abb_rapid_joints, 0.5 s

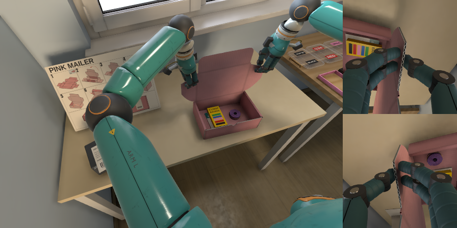R joints 107 52 -58 71 86 -89 -127, 658 -154 200, 16 15 -97, -97 19 -13, 1, tips 0 -11 146, 12 6 147, -12 8 147. L joints 110 54 -65 76 88 -87 -116, 645 143 201, 18 -12 -98, 95 30 13, 0, tips 0 9 145, 12 -7 146, -12 -9 147. Torso joints 381. Base. Camera 140 255 657, 62 -4 -78, -16 -98 -8
T_ROB_R: MoveAbsJ [106.5,52.2,-57.9,71.5,85.8,-89.4,-127.4], vmax, fine, tool0;
T_ROB_R: g_MoveTo 0.7;
T_ROB_R: Set_thumb [0.0,-11.0,145.9];
T_ROB_R: Set_index [11.5,5.6,146.8];
T_ROB_R: Set_middle [-11.5,7.9,146.6];
T_ROB_L: MoveAbsJ [109.9,54.0,-64.6,76.5,88.4,-86.8,-116.1], vmax, fine, tool0;
T_ROB_L: g_MoveTo 0.0;
T_ROB_L: Set_thumb [0.0,8.7,145.4];
T_ROB_L: Set_index [11.5,-6.8,146.0];
T_ROB_L: Set_middle [-11.5,-9.1,147.0];
Set_torso [380.8];
Set_base [0.0,0.0,0.0];

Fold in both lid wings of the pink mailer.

T_ROB_R: MoveAbsJ [104.6,56.2,-57.7,87.9,80.2,-88.2,-75.9], vmax, fine, tool0;
T_ROB_R: g_MoveTo 0.0;
T_ROB_R: Set_thumb [0.0,-0.3,141.2];
T_ROB_R: Set_index [11.5,-0.6,143.3];
T_ROB_R: Set_middle [-11.5,0.9,143.6];
T_ROB_L: MoveAbsJ [108.8,56.2,-63.9,90.8,81.6,-86.9,-64.6], vmax, fine, tool0;
T_ROB_L: Set_thumb [0.0,-1.3,140.4];
T_ROB_L: Set_index [11.5,-2.1,143.8];
T_ROB_L: Set_middle [-11.5,0.9,143.0];
Set_torso [379.7];
